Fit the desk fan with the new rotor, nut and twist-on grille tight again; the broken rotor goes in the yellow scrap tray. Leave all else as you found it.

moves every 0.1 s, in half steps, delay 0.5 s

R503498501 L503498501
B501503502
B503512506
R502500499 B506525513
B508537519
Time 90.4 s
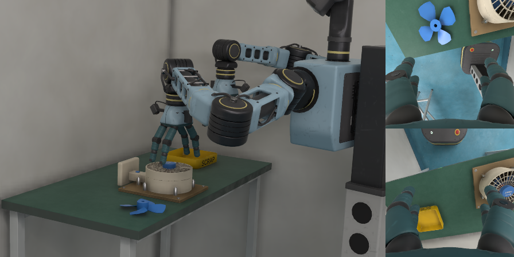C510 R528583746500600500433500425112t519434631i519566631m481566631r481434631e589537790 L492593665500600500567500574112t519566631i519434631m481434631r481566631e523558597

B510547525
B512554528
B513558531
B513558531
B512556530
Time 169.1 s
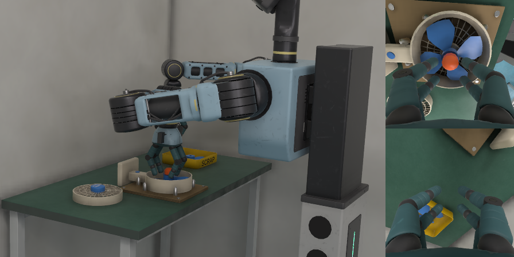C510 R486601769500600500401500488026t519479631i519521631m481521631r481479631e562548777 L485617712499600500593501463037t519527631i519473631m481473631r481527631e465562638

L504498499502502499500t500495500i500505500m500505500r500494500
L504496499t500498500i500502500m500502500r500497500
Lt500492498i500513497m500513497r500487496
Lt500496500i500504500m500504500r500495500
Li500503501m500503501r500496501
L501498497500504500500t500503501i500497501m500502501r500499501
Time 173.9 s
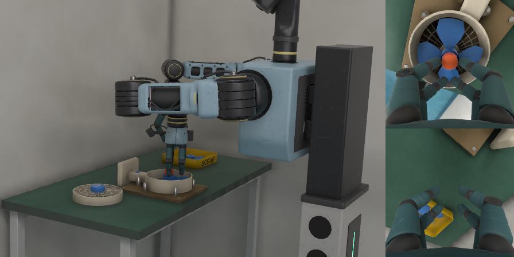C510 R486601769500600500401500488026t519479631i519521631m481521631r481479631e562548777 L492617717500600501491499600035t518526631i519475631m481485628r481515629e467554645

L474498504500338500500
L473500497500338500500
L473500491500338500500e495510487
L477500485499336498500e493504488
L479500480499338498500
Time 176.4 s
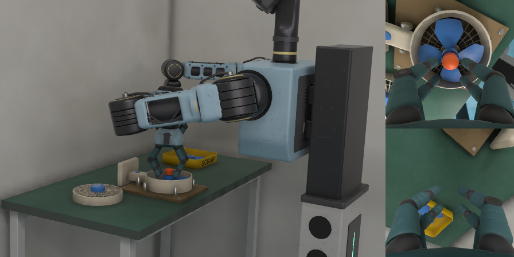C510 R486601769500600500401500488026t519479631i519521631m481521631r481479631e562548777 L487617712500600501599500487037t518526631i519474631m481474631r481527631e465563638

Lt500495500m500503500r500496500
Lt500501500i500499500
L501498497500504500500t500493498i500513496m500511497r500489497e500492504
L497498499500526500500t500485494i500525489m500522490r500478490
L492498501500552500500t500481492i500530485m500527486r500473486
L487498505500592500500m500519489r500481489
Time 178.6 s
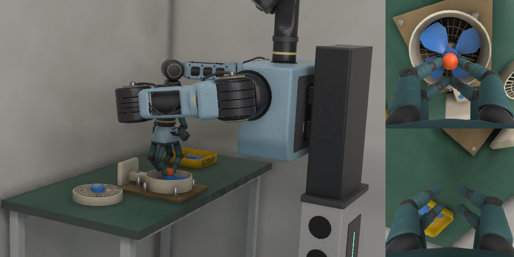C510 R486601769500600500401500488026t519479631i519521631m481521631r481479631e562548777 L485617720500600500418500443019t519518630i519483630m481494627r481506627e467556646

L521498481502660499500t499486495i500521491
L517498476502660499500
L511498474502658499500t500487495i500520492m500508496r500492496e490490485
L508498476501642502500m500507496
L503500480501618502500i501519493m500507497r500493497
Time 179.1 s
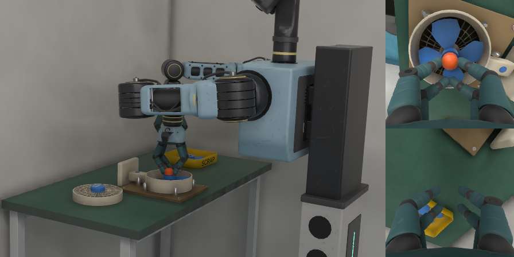C510 R486601769500600500401500488026t519479631i519521631m481521631r481479631e562548777 L490617721500600500411500545019t519518630i519483630m481494627r481506627e468555647

L501500487500578500500
L501498491500542500500
hold
Lt499488496i501519492m500506497r500494497
Li501519492
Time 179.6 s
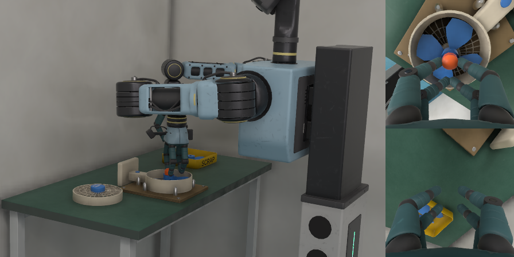C510 R486601769500600500401500488026t519479631i519521631m481521631r481479631e562548777 L492617717501600500484500599019t519518630i519483631m481494627r481506627e466554645

Lt500489496
Lt500492497i501514495m500504498r500496498
Lt500497499i500505498m500501499r500499499
L502500499500496500500t500501500i500499500m500499500r500501500
L503500501500478500500t500503500i500497500m500497500r500503500
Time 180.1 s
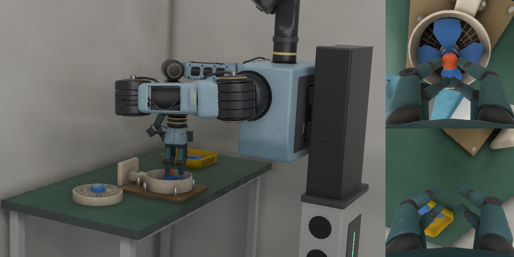C510 R486601769500600500401500488026t519479631i519521631m481521631r481479631e562548777 L492617716500600500518500598019t519518630i519482631m481494627r481506627e466553644

L502500506500454500500t500505500i500495500m500495500r500505500
L501498513500414500500t500509500i500491500m500486502r500514502
L496498519500380500500t500505500i500494500m500485503r500515503e510506513
L491498521500356500500i500497500m500487503r500513503e510504515
L486500520500344500500m500492502e510506513
L483500517500340500500r500504501e508508510
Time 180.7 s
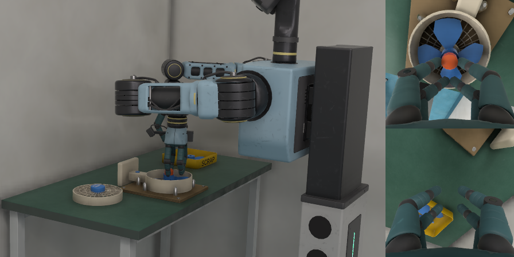C510 R486601769500600500401500488026t519479631i519521631m481521631r481479631e562548777 L492617716500600500509500600026t518521630i519479631m481491627r481509627e466554645

L479500512500340500500e505506509
L477498507500340500500m500498500r500502500
L475500503500340500500
L473498497500338500500
L474500493500338500500e495506493
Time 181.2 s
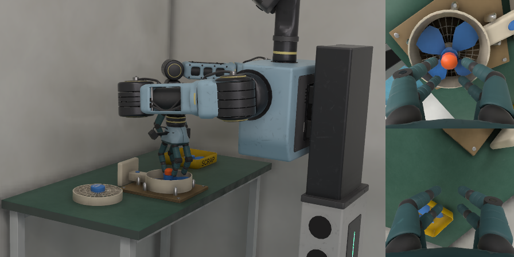C510 R486601769500600500401500488026t519479631i519521631m481521631r481479631e562548777 L491617720501600500436501577037t518526631i519473631m481476630r481524631e468554647

L475500486500338500500
L479498480500338500500
L484498476500338500500
L487498473500338500500
L494500472499338498500e491512476
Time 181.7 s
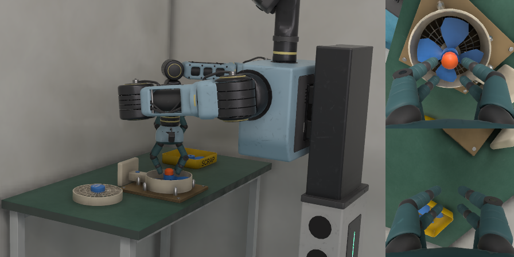C510 R486601769500600500401500488026t519479631i519521631m481521631r481479631e562548777 L486617721501600500405501470037t518526631i519473631m481473631r481527631e468556647

L499500470499338498500e491510476
L506500472499340498500e492508479
L509500473498340501500
L516500475498340501500
L519498478500342500500
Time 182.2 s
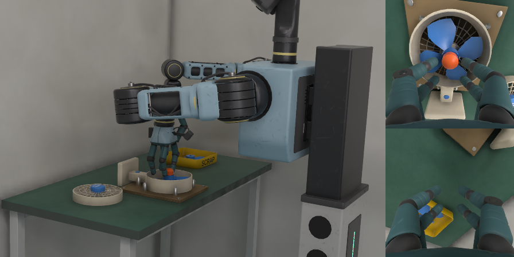C510 R486601769500600500401500488026t519479631i519521631m481521631r481479631e562548777 L482617717500600500481500402037t518526631i519473631m481473631r481527631e466558642

L519498482500358500500e499514492
L517498489500382500500
L514500492499422498500
hold
hold
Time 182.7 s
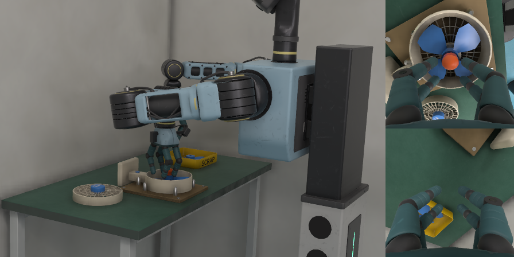C510 R486601769500600500401500488026t519479631i519521631m481521631r481479631e562548777 L484617713500600500570500428037t518526631i519473631m481473631r481527631e464560639

L501498497
hold
hold
L502498499501500502500t500489500i500512500m500511500r500489500
hold
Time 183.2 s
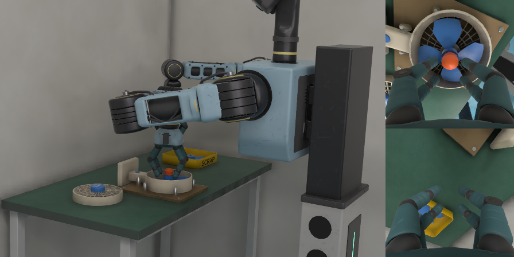C510 R486601769500600500401500488026t519479631i519521631m481521631r481479631e562548777 L486617712500600500599500484037t518526631i519473631m481473631r481527631e464562638

Lt500490500i500511500m500511500r500489500
Lt500494498i500510496m500510497r500490497
Lt500483491i500528485m500524487r500476487
L500500500500504500500t500473484i500541472m500535475r500465475
L497498499500524500500t500475486i500538475m500527481r500473481
L494496500500550500500t500470484i500542470m500527480r500472480
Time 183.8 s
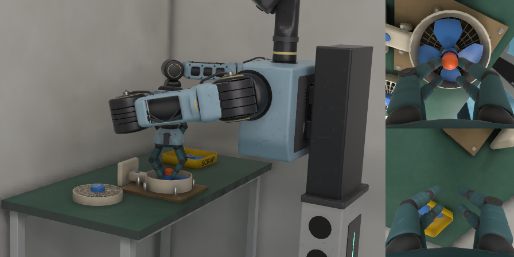C510 R486601769500600500401500488026t519479631i519521631m481521631r481479631e562548777 L487617712500600500599500485021t518519631i519481632m481483631r481517631e464562638

L489496504500586500500i500543469m500528479r500472479
L486498508500614500500
L485498512500634500500e501484508
L487498516502644499500e501478513
L490498519502648499500
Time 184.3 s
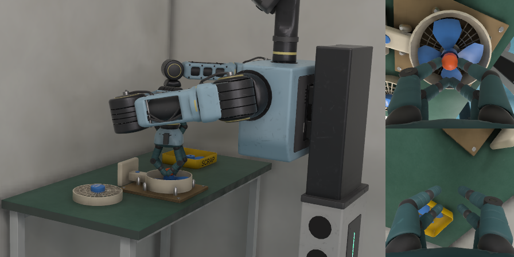C510 R486601769500600500401500488026t519479631i519521631m481521631r481479631e562548777 L486617712500600500597500476018t518517629i519483631m481495625r481505625e464562638

L493498520500650500500
L498498522501650502500
L502496523501650502500
L508498521500650500500
L512498519500650500500e511488524
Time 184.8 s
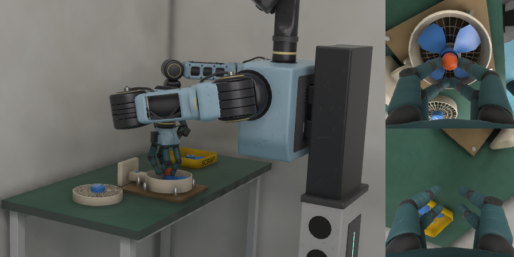C510 R486601769500600500401500488026t519479631i519521631m481521631r481479631e562548777 L483617714500600500555500416018t518517629i519483631m481495625r481505625e465560639

L515498518500650500500e511486522
L520498514500650500500i500544468m500529478r500471478
L523496508501650502500
L524498506501650502500
L526498501501650502500
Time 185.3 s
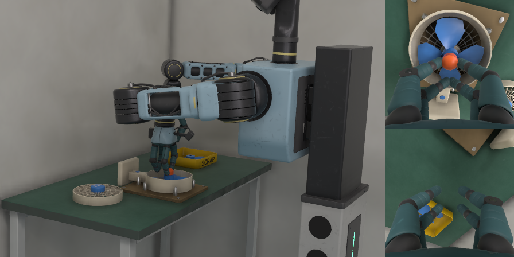C510 R486601769500600500401500488026t519479631i519521631m481521631r481479631e562548777 L483617719500600500451500413018t518517629i519483631m481495625r481505625e466558644

L525498497500648500500e504490509
L522498491500636500500
L518498491500622500500
L515496490501602502500i500543469m500528479r500472479
L511496489501586502500
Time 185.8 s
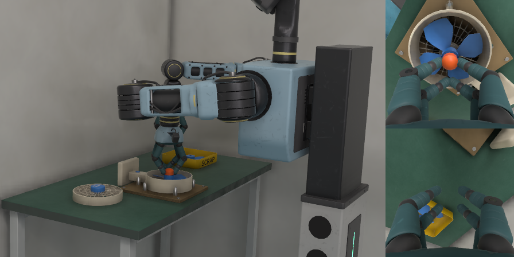C510 R486601769500600500401500488026t519479631i519521631m481521631r481479631e562548777 L487617721500600500401500484018t518517630i519483630m481495626r481505626e468556647

L509498490501568502500
L507498491501556502500
L506498493501544502500
L506498493501536502500
L505498496501524502500
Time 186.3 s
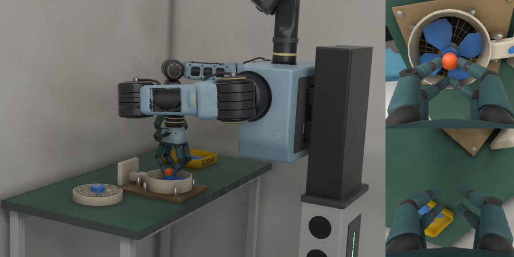C510 R486601769500600500401500488026t519479631i519521631m481521631r481479631e562548777 L491617720500600500426500567018t519517630i519483630m481495626r481505626e468555647

hold
hold
L502498499500504500500
hold
hold
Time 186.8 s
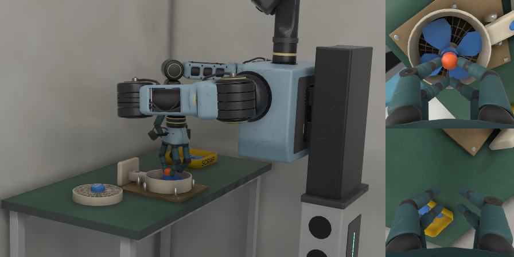C510 R486601769500600500401500488026t519479631i519521631m481521631r481479631e562548777 L491617719500600500448500585018t520517630i519483631m481495626r481505626e467555646

hold
L504498500t499477490i501535480m500522486r500478486
Lt499492497i500513495m500508496r500492496
L504498500503504501500t500501500i500499500m500499500r500501500
L502494499t500503500i500497500m500497500r500503500
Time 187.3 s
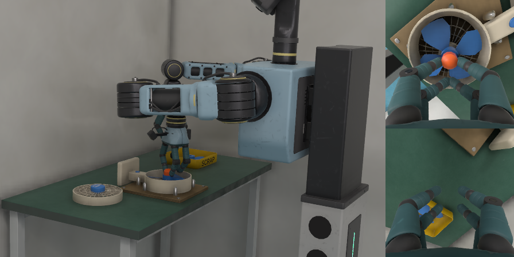C510 R486601769500600500401500488026t519479631i519521631m481521631r481479631e562548777 L491617718500600500451500587018t520517630i519483631m481495626r481505626e467555646

L499474498t500505500i500496500m500496500r500504500
L490452491500498500500t499511501i500491500m500485503r500515503e493470494
L460444475500490500500t499508501i500490500m500483504r500517504e482470470
L424448454500482500500t499504501i500494500m500485504r500516504e470474445
L394464438500472500500i500498500m500490502r500510502e463484422
L377482427500462500500t499500500e464492413
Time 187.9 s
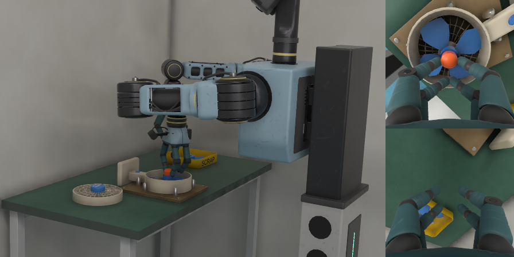C510 R486601769500600500401500488026t519479631i519521631m481521631r481479631e562548777 L492617719500600501452499588025t520520630i519479631m481492626r481508626e467554646

L370490426500456500500r500503500e469496415
L370496426500452500500e475498420
L370498426498452501500e481500424
L370500426498452501500m500499500e486498430
L373504427498452501500e490502442
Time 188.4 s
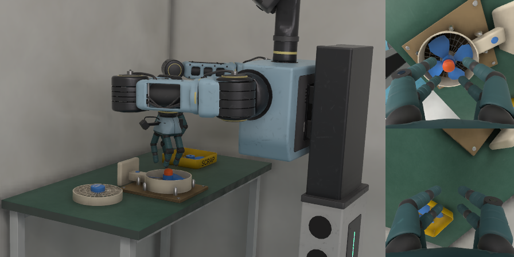C510 R486601769500600500401500488026t519479631i519521631m481521631r481479631e562547777 L480608713500600501444499583041t519528631i519471631m481474631r481526631e462550636

L378512429500454500500e494502445
R501498497 L400526440500462500500
L424538454501470502500
L457532472
L480520486
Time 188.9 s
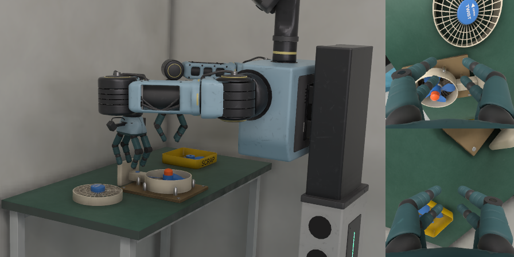C510 R486601769500600500401500488026t519479631i519521631m481521631r481479631e562548777 L455608699500600501421500561041t518528631i519471631m481472631r481528631e458549621

hold
hold
hold
hold
hold
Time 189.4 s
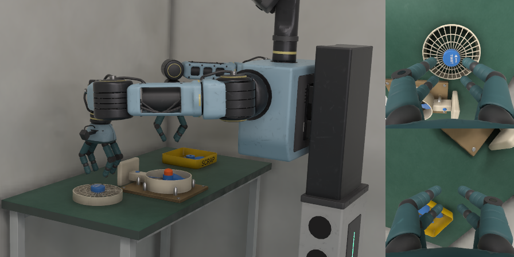C510 R486601769500600500401500488026t519479631i519521631m481521631r481479631e562548777 L438613689500600501409500542041t518528631i519471631m481472631r481528631e457551615

hold
L503500501
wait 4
L501512497497500499500
L501528497
L503542497
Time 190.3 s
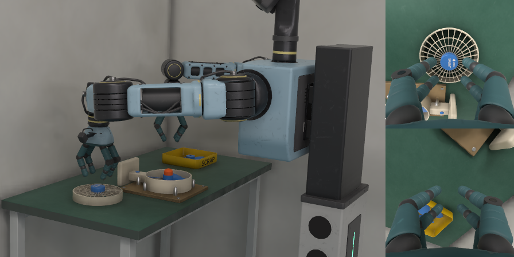C510 R486601769500600500401500488026t519479631i519521631m481521631r481479631e562548777 L438613689500600501409499542041t518528631i519471631m481472631r481528631e457552615

L504546499
L502542499
L502532499
L502520499
hold
hold
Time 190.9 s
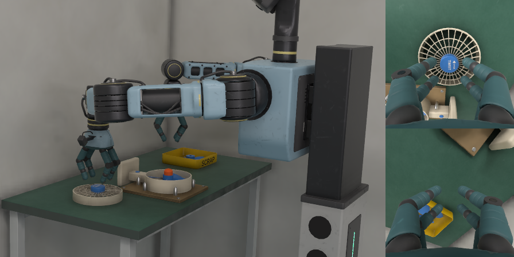C510 R486601769500600500401500488026t519479631i519521631m481521631r481479631e562548777 L438617689500600500409500542041t518528631i519471631m481472631r481528631e457553616

hold
hold
L501500497t500488500i500512500m500511500r500489500
L502502499500498500500
Lt500488500i500512500m500511500r500489500
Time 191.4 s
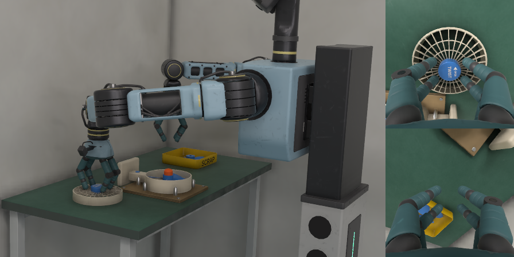C510 R486601769500600500401500488026t519479631i519521631m481521631r481479631e562548777 L438623689500600499409500542041t518528631i519471631m481472631r481528631e458556616

Lt500495500i500505500m500504500r500496500
Lt500499500i500501500m500501500r500499500
L501498497t500491497i500513495m500512496r500488496
L501478497t500484492i500524488m500524489r500477489
L502448499t500479490i500531483m500531484r500470484
L510410503502494499500
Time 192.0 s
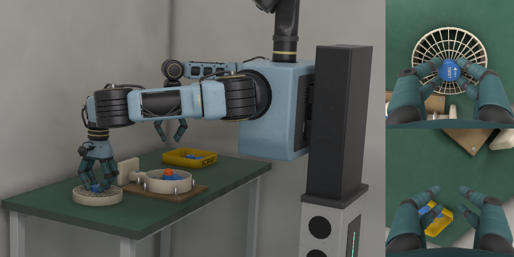C510 R486601769500600500401500488026t519479631i519521631m481521631r481479631e562548777 L438623690500600499409500541020t518518632i519481632m481481631r481518631e458556617

L523386510502482499500e496452501
L552392525500456500500e498454518
L583412543500428500500e500462534
L610444558497404499500e506478549
L624470566499390498500e509486563
L630486570499382498500
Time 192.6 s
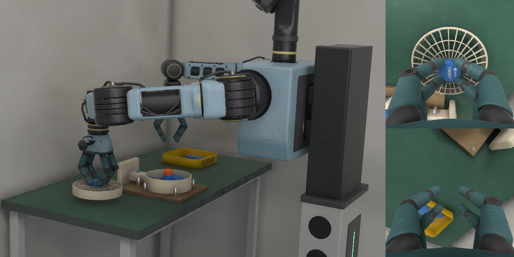C510 R486601769500600500401500488026t519479631i519521631m481521631r481479631e562548777 L438615690500600500408500540014t519515630i519484630m481484630r481516630e457552616

L632494569500378500500
L634500568500378500500
L631504567500380500500
L623514562502398499500e529506581
L604524552502418499500
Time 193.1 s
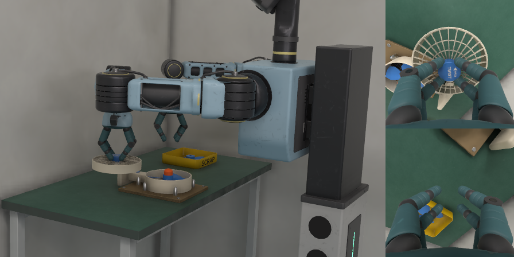C510 R486601769500600500401500488026t519479631i519521631m481521631r481479631e562548777 L455601699500600500401500489014t519515630i519484630m481484630r481516630e458546624

L571534535502448499500
L539538517
L515530505
hold
hold
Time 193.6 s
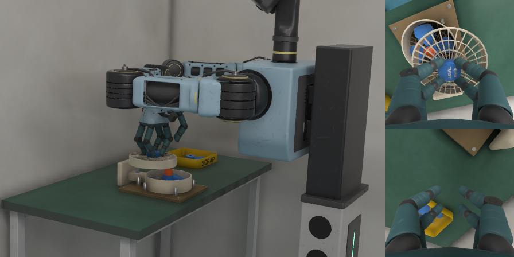C510 R486601769500600500401500488026t519479631i519521631m481521631r481479631e562548777 L478602711499600499432499427014t519515630i519484630m481484630r481516630e462547637

hold
hold
hold
hold
hold
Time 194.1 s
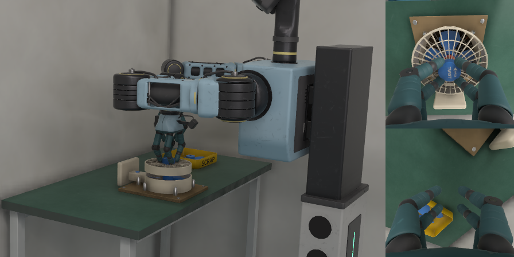C510 R486601769500600500401500488026t519479631i519521631m481521631r481479631e562548777 L487608716500600500450499413014t519515630i519484630m481484630r481516630e465550643

hold
L500498496
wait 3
L499504498
L500510500
L500514500
L502512499
L501508497
L501504497502502499500
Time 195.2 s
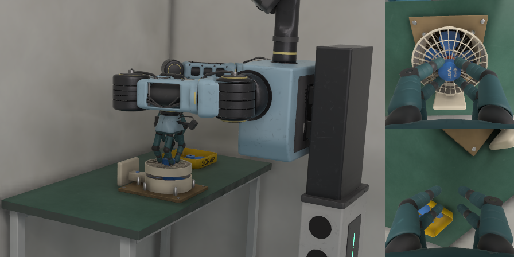C510 R486601769500600500401500488026t519479631i519521631m481521631r481479631e562548777 L487608716500600500450500413014t519515630i519484630m481484630r481516630e465550643

L501502497502514499500
L501500497500534500500
L501500497500564500500
L501502497500590500500e501496502
L501502497500608500500t499483492i501529485m501529484r501472485
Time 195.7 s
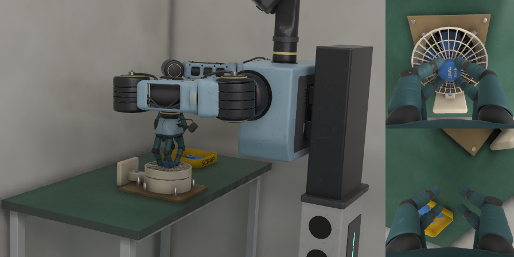C510 R486601769500600500401500488026t519479631i519521631m481521631r481479631e562548777 L487610716500600500450500413014t519515630i519484630m481484630r481516630e465551643

L501502497500618500500
L501500497500622500500
L501500497500622500500
L501500497500622500500e501496504
L501500497500620500500
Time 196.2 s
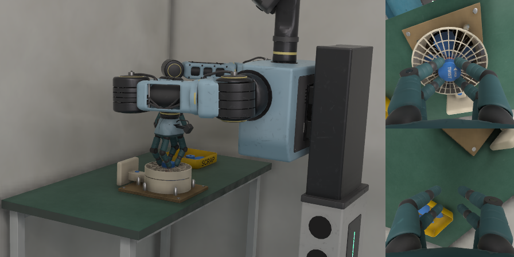C510 R486601769500600500401500488026t519479631i519521631m481521631r481479631e562548777 L487610716500600500419500441014t519515630i519484630m481484630r481516630e465551643

L501500497502606499500i501529485m501528484r501472485
L501500497502590499500i501529485m501528484r501472485
L501500497502570499500i501529484m501528484r501472484
L501500497500556500500i501529485m501528485r501471485
L501500497500544500500i501529485m501528485r501471485
